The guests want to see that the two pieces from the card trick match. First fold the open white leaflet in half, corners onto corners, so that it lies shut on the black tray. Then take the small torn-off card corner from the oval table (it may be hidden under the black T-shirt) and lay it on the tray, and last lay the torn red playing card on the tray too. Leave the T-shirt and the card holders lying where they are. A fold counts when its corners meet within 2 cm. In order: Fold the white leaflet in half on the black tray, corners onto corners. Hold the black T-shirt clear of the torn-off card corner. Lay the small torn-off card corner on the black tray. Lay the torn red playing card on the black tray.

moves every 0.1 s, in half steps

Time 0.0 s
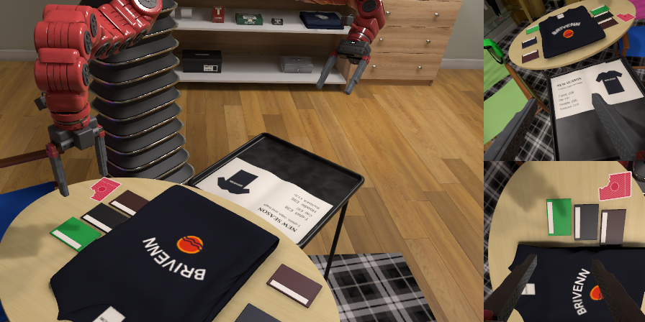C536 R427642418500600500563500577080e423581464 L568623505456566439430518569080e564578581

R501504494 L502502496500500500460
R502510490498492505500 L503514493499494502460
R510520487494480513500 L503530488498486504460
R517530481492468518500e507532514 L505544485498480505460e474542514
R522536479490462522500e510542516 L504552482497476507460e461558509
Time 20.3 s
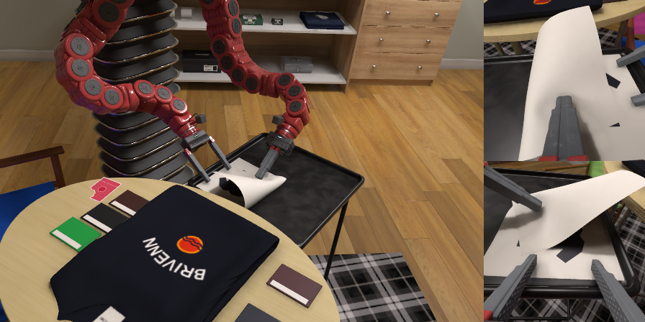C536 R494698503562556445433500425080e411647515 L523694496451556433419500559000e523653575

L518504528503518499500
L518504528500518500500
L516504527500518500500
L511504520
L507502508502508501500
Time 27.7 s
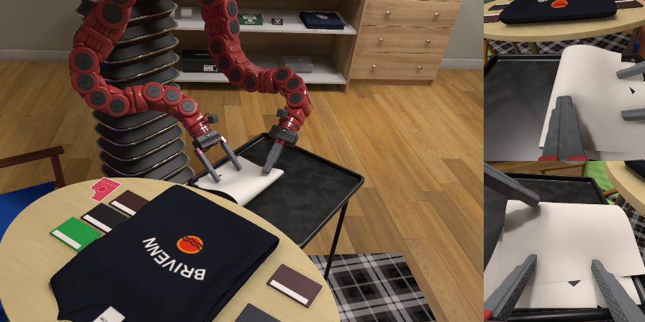C536 R502698503558557442429500429080e413658533 L528688496459556428413500550000e521653577

L441474432
L430488416
L429496413
L439508422
L453522435
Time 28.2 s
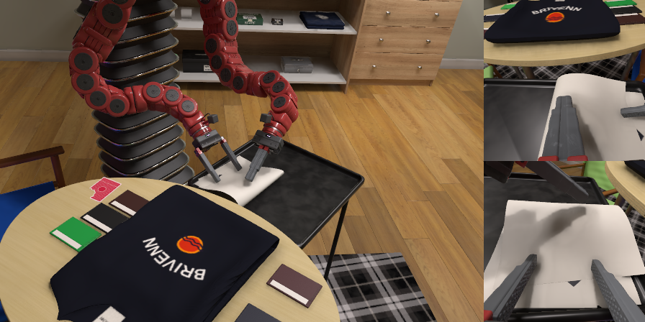C536 R502698503558557442429500429080e413658533 L514685480458556428413500550000e513651567

L476540456
L493552473
L507548484
L508542493
L507524494
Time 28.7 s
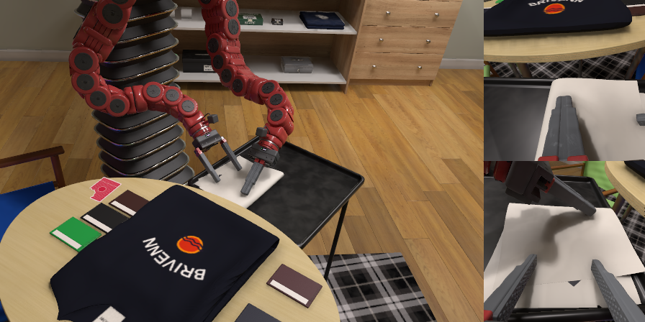C536 R502698503558557442429500429080e413658533 L513693476458555428414500550000e512652563

L504506495
L500474500
L503444508e493490516
L517438534e500492533
L534446561e510498551
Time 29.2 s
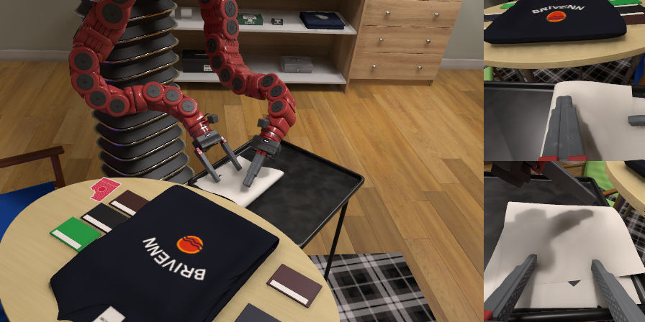C536 R502698503558557442429500429080e413658533 L514687478459556428413500550000e512651564

R500506496 L545462584e516504566
L546470589
L533480563
L517492536502502501500
hold
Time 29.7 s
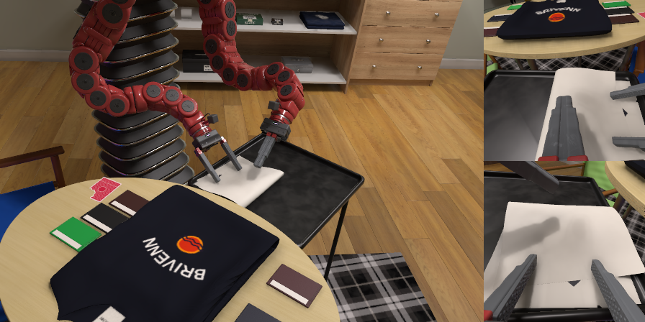C536 R502698503558557442429500429080e413658533 L521681493459556428413500549000e515651574

L504500502
hold
hold
R497506503503504503500 L502500501
R493506510506506507500 L502498505
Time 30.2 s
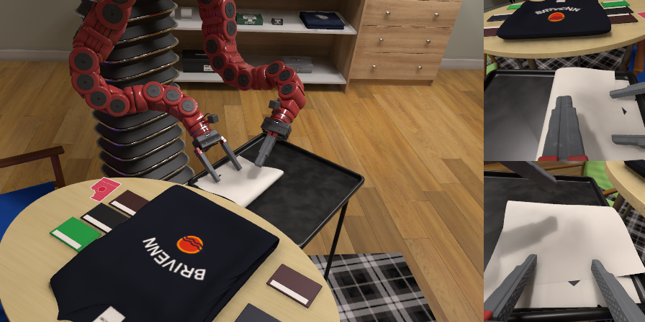C536 R502698504558557442429500430080e414658533 L522680493459556428413500550000e516651574

R493506516507508508500 L502496510
R492506518507508508500 L502496510
R490506517507510508500 L501498507
R489506519507510508500
R489506519509510509500
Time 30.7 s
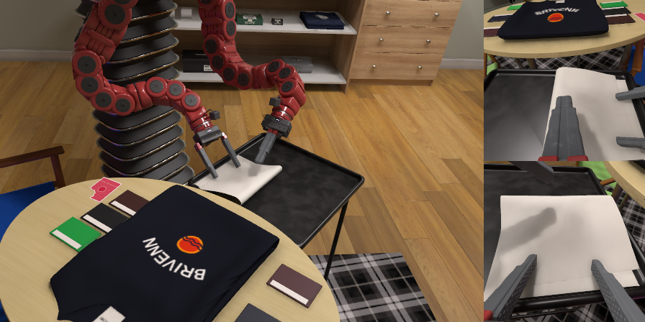C536 R500698508552562441425500434080e416657535 L522679495459556428413500550000e515651575

R490506517507510508500
R492506512
R493506506505504504500
R496506500
hold
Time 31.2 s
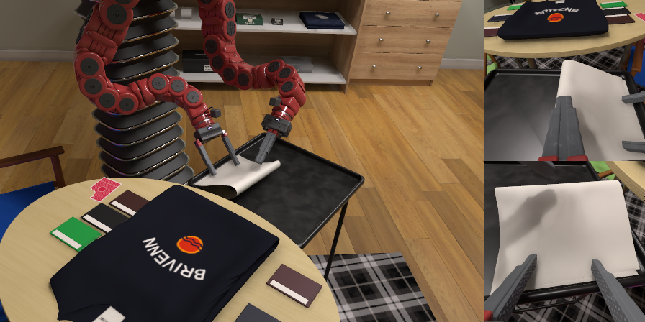C536 R499698510548565441423500436080e419657537 L522679495459556428413500550000e516651575

hold
R497506501 L494506489
R496506505502502501500 L487514481
R496506505 L485530476
L487544476
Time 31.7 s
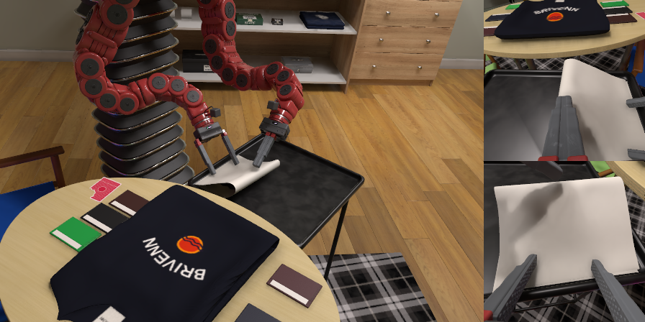C536 R499698511548565441422500437080e419657537 L520682493459556428413500550000e515651574

L499556478
L512560479
L516564483
L515562487
L510556492
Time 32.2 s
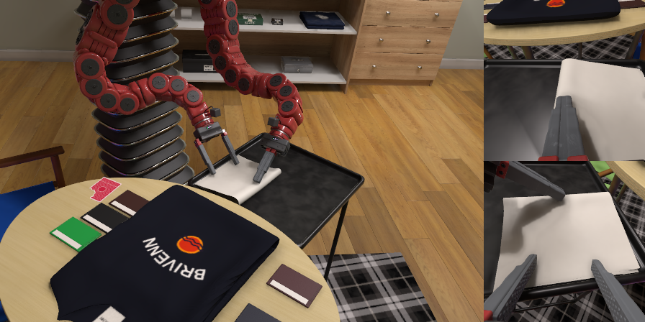C536 R499698511548565441422500437080e419657537 L521692489458556428414500550000e517654572

L507546494
L503538497
L503526497
L507504499
L507478503
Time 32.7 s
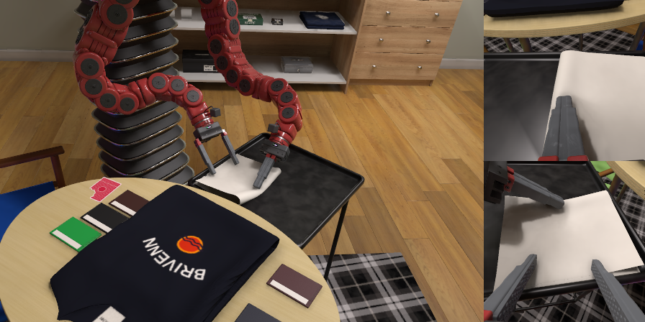C536 R499698512548565441423500437080e419657537 L522697489458556428414500550000e518655572

L515456516
L525444531
L541456556
L554474570
L550502569
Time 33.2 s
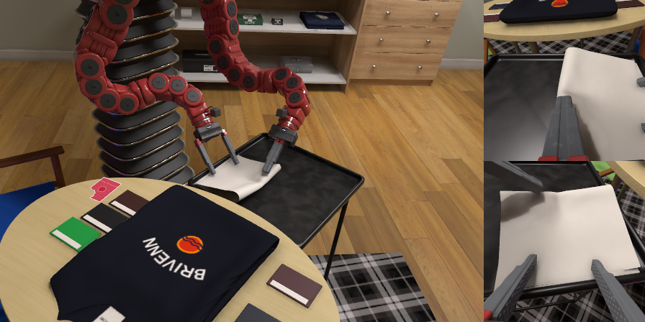C536 R499698512548566442423500437080e419657537 L528689497459556428413500549000e520653577

L541524551
L524544529
L514556513
L505552502
L504542500
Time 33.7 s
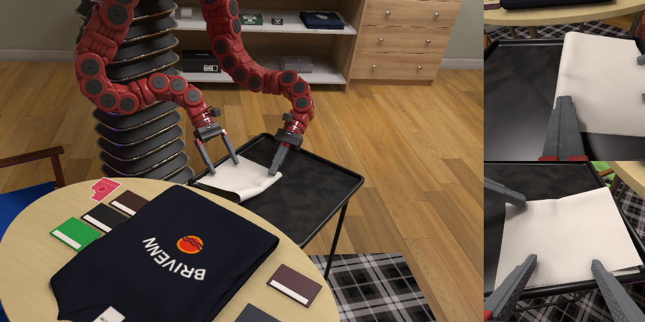C536 R499698512548566442423500437080e419657537 L534696503458555428413500550000e524655582

L503524499
L503506499
L500470496e498494514
L495440491e494488508
L474444466
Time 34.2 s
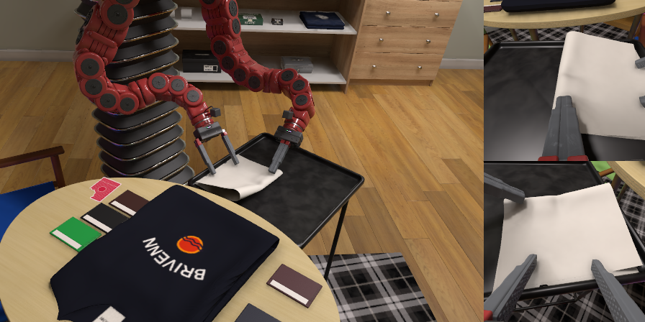C536 R499698512548566442423500437080e419657537 L533692503459556428413500550000e524654582

L451464438
L435484416
L428494406
L427496404
L426498405
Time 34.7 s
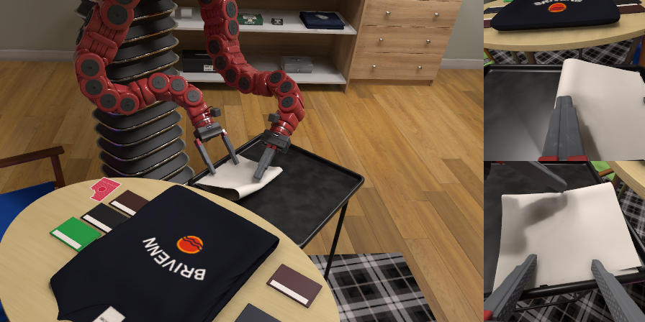C536 R499698512548566441422500437080e419657537 L522688489458556429413500550000e517653572

L431502410
L440510420
L460528443
L483548466
L496556485
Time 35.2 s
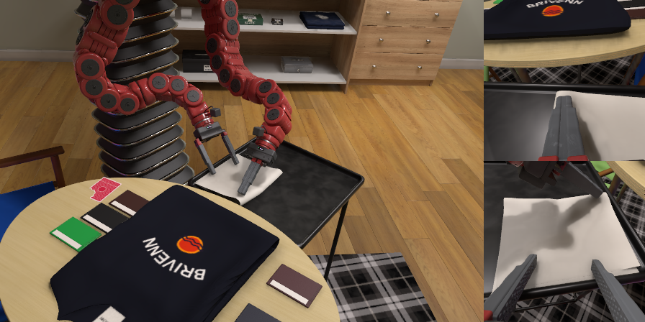C536 R499698512548566441422500437080e419657537 L510693474458556429414500550000e511652562

L503550493
L503540497
hold
L505498498
L504466500
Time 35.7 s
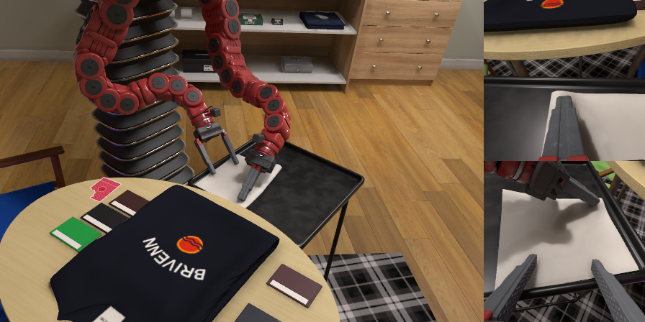C536 R499698512548566442423500437080e419657537 L511696474458556428413500550000e512653562

L518438504503496497500
L537422510505494498500
L560422514508490497500e527472514
L575426514508488497500
L559450511
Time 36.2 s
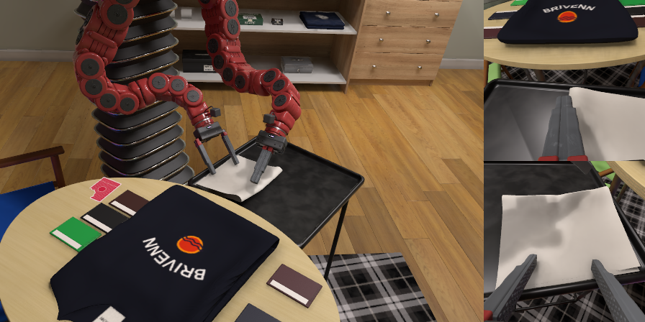C536 R499698512548566441422500437080e419657537 L520681477464559428411500545000e514648563

L535474505
hold
hold
hold
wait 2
R498504495 L499502497
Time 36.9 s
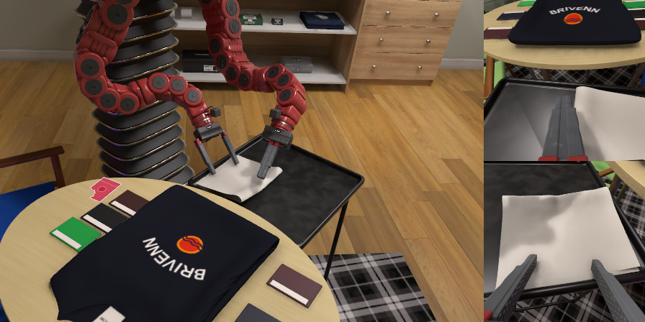C536 R499698512548566441422500437080e419657537 L523679477465560428410500544000e517646563

R500492491496500498500e499500502 L500498496503502499500
R501478483494498495500e494496495 L501492492
R506456468487496490500e487492485 L504486491503504499500
R510440454481494485500e480488476 L505482489501506498500
R515432443478494481500e478488475 L507482490501506498500
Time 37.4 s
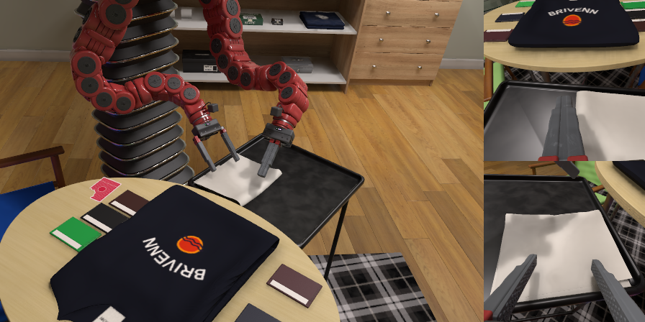C536 R500691507553558438424500435080e416656535 L523676476463561430411500546000e519645561

R516434439480494482500 L507482490500506500500
R512454453484496486500 L506484492502506501500
R506478472 L504486491502506501500
L501492494
hold
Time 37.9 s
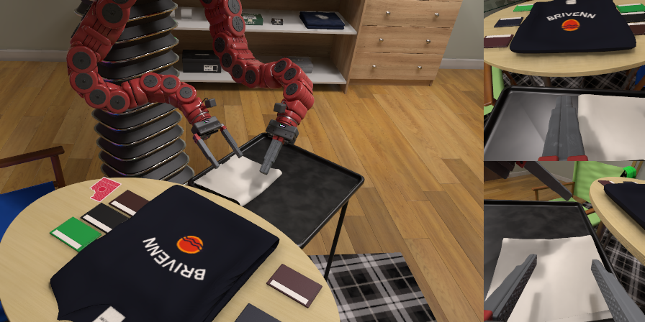C536 R502683500558549435425500433080e413655533 L524673475461561432413500549000e522641559

R499502493
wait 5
R502502495
hold
hold
hold
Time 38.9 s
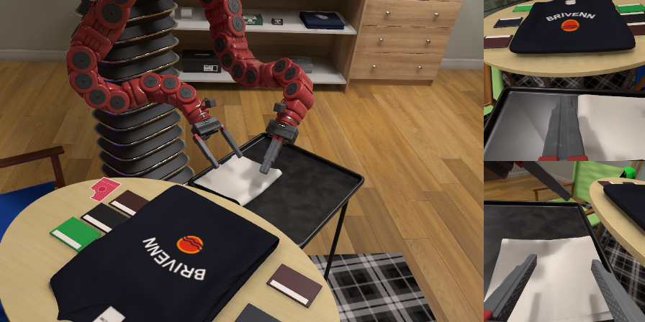C536 R502683500558548435425500433080e413655533 L524673475461562432413500550000e522641558

L480530486497500501500
L459558475494500504500
L442580467491500505500
L441584465489500504500
L454580475
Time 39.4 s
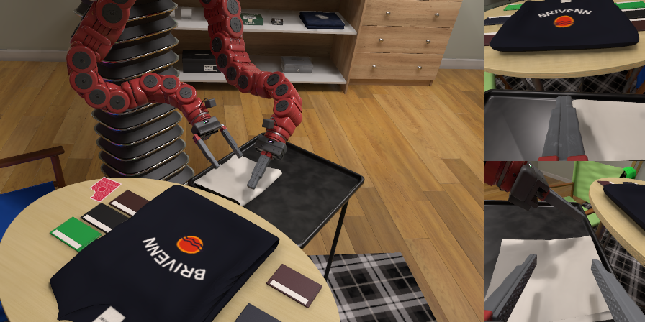C536 R502683500558548435425500433080e413655533 L515685470459557429414500550000e517646558

L473570486
L486558496
L489548504
L490540507500498500500
L488536508
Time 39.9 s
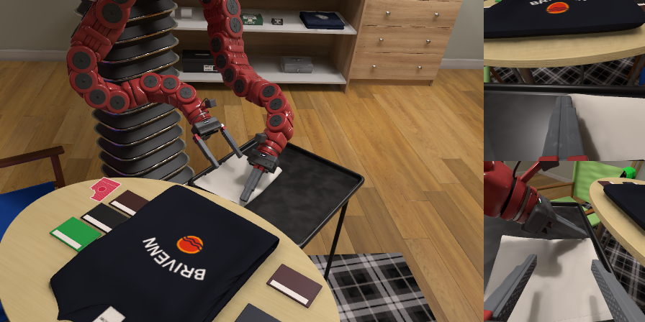C536 R502683500558548435425500433080e413655533 L512695470459556428413500550000e514650559

L488530508
L488528508
L491526505
hold
L495506502
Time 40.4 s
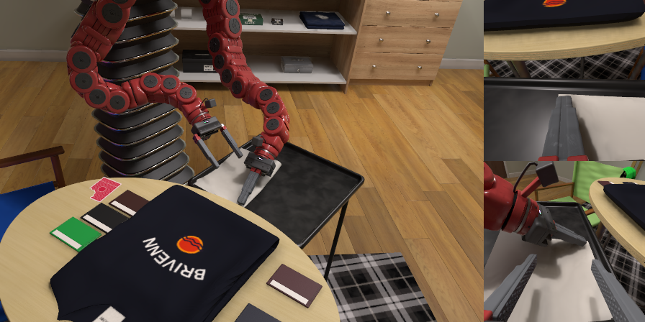C536 R502683500558548435425500433080e413655533 L510698472459555427413501549000e512652561

L496492500
L496468500
R500502496 L500446500
L514430504504502500500
L529422509505500498500
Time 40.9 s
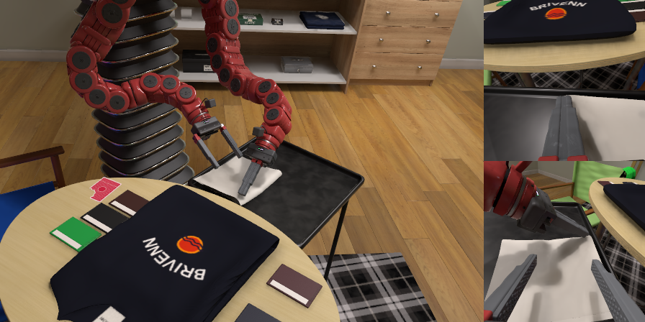C536 R501683500558548435425500433080e413655533 L511689472459557429413500550000e511651561

L542422519508502497500
L551422523508500497500
L542446519
L525470509
hold
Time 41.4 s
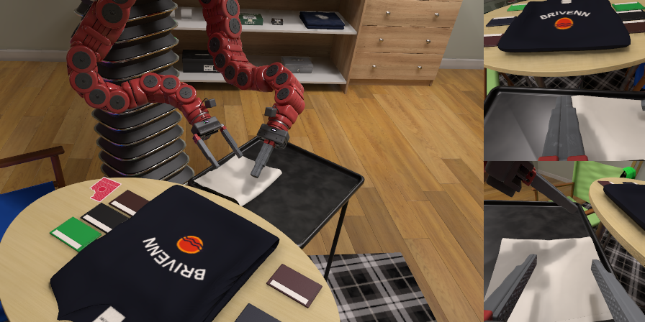C536 R502683500558548435425500433080e413655533 L519677476461560430413500549000e516645560

hold
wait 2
L501502498
R501496478499500497500 L499494497500498500540
R500482443495502496500 L494478493500494500540e486500511
R500470408493502492500 L489462491500488500540e476498509
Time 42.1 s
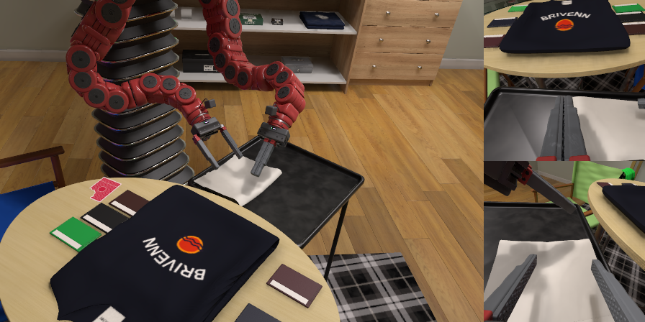C536 R502683499558548434425500433080e413655533 L519676476461560430413500549000e516644560

R500462393e495494515 L486452487500486500536
R500458388497502497500e508496517 L487452490500486500500
R501454386502504501500e528492502 L487452490499486502500
R505450382506504505500e546488481 L486448487499484502500
R505450386509502509500e572496491 L487450485499484502500
